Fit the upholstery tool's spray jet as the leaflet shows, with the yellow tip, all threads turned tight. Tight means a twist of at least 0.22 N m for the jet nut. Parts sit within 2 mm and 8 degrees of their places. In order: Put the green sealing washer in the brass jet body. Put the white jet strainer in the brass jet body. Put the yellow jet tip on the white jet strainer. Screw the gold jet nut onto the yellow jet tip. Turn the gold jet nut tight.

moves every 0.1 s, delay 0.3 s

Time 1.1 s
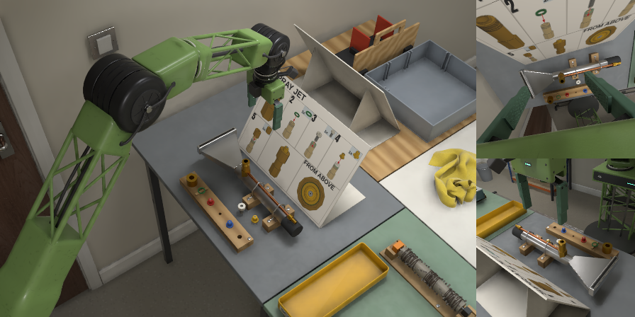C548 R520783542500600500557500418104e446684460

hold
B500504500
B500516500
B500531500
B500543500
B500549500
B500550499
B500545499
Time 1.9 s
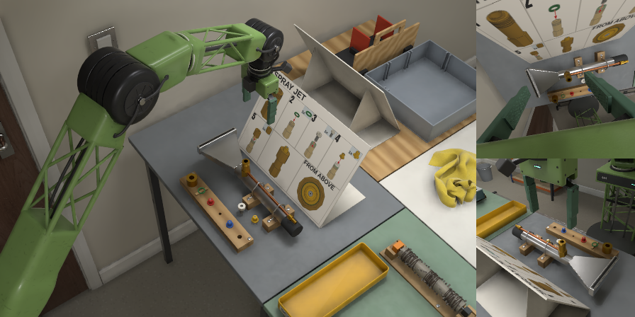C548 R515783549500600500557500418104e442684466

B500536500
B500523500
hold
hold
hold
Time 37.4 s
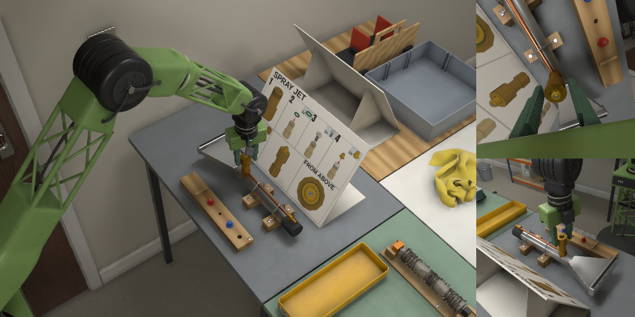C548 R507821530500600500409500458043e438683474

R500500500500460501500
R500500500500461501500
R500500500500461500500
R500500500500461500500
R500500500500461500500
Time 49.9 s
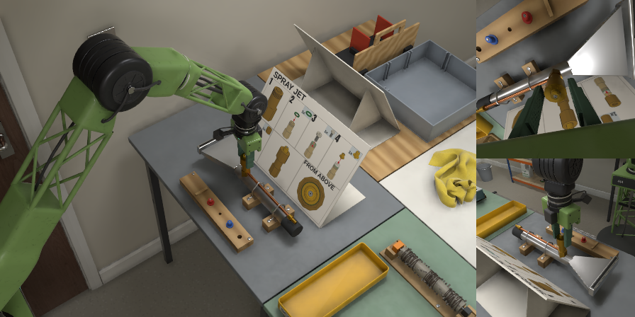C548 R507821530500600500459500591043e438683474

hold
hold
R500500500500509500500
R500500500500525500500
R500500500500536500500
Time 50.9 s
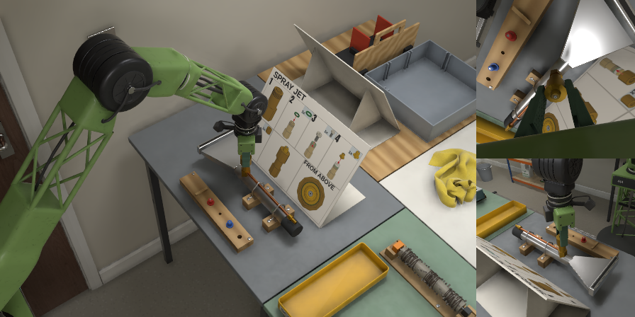C548 R507821530500600500507500600033e438683474

R500500500500540500500
R500500500500540500500
R500500500500540500500
R500500500500540500500
R500500499500539500500
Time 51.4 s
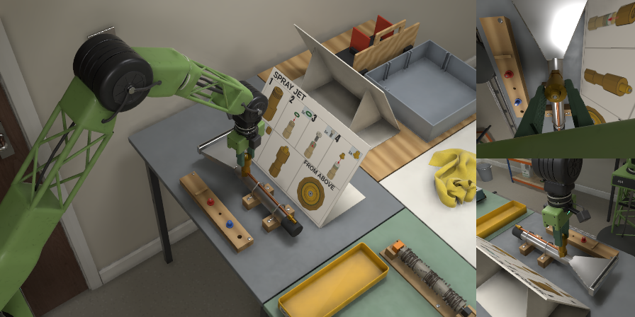C548 R507821530500600500575500566033e438683474

R500500499500539500500
R500500499500540500500
R500500500500540500500
R499500500500539500500
R499500499500539500500
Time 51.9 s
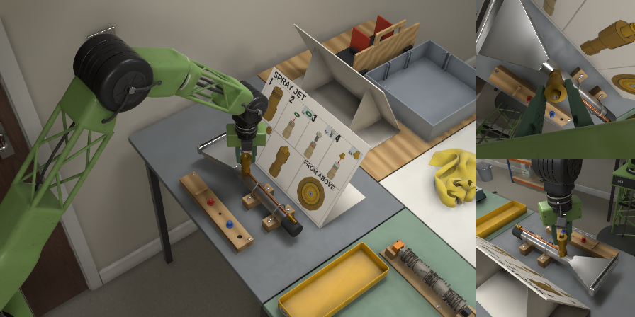C548 R507821530500600500600500496033e438683474

R500500499499540500500
R499500499499540500500
R499500500500539500500
R499500500500539500500
R499500499499540500500
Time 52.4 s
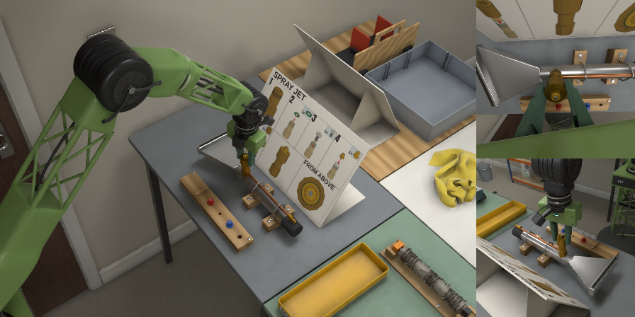C548 R507821530500600500569500427033e439683474

R499500499499540500500
R499500500500539500500
R499500500499539500500
R499500500499540500500
R499500500500540500500
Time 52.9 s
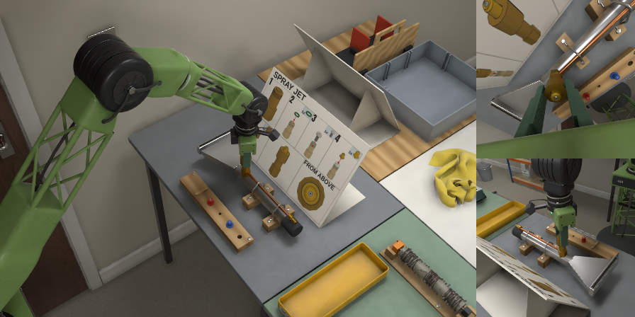C548 R507821530500600500498500400033e438683474

R499500500500539500500
R499500500499539500500
R499500500499540500500
R499500500500540500500
R499500500500539500500
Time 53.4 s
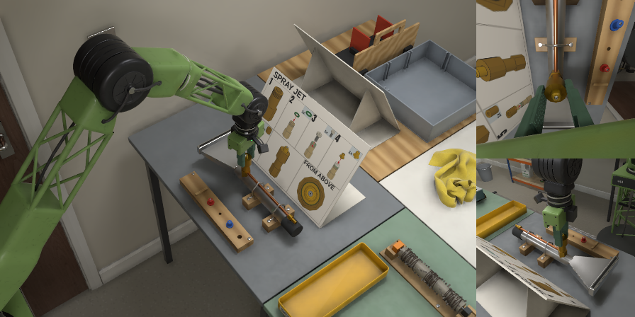C548 R507821530500600500430500429033e438683474

R499500500500539500500
R499500500500540500500
R499500500500540500500
R500500500500539500500
R500500500500535500500
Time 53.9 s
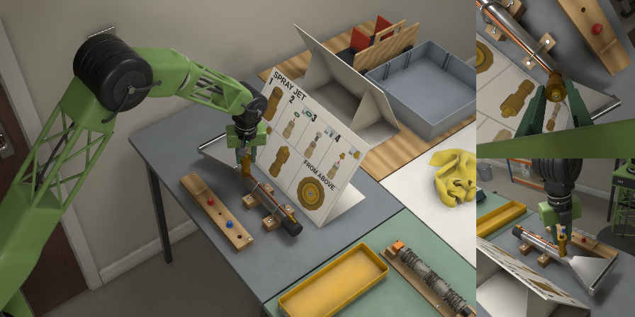C548 R507821530500600500400500498033e438683474

R500500501500521500500
hold
hold
R500500500500500500510
hold
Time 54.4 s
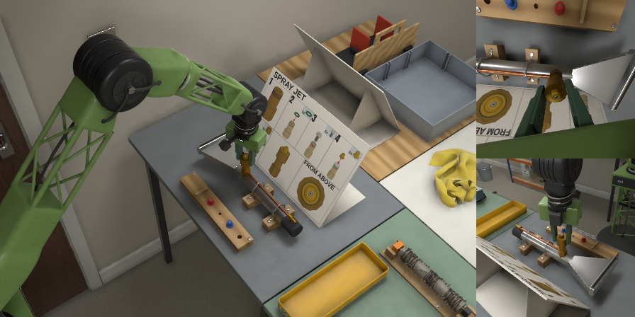C548 R507821530500600500419500558033e438683474

hold
hold
hold
R500500500500489500500
R500500500500473500500
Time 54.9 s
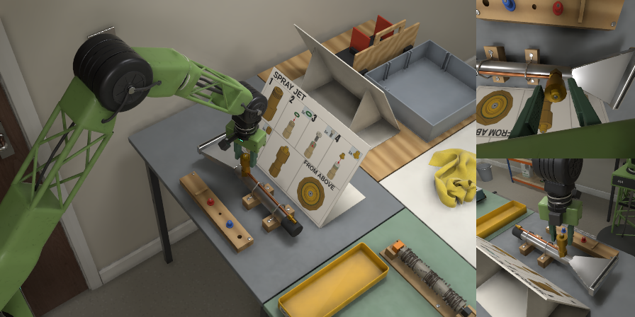C548 R507821530500600500419500559043e438683474

R500500500500463500500
R500500500500460500500
R500500500500460500500
R500500500500461500500
R500500500500461500500
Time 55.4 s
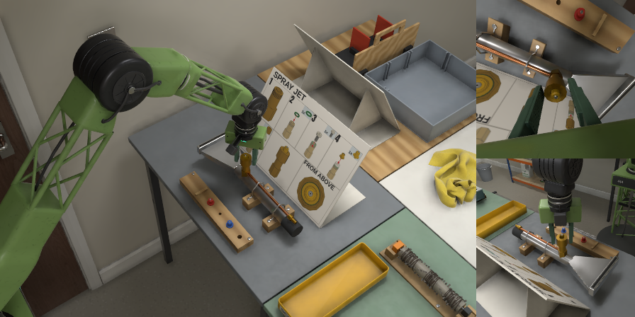C548 R507821530500600500402500520043e438683474

R500500500500461500500
R500500500500461501500
R500500500500460501500
R500500500500460500500
R500500500500461500500
